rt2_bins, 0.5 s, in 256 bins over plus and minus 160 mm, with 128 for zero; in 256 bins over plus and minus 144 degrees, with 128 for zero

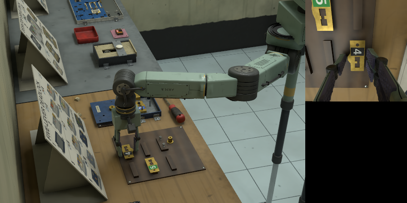R 830 208 25, 0 0 -100, 100 9 0, 44. Base. Camera 982 1520 1063, -15 -82 -55, -98 18 -1

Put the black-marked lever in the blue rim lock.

0 128 128 128 128 128 128 192 128 128 128
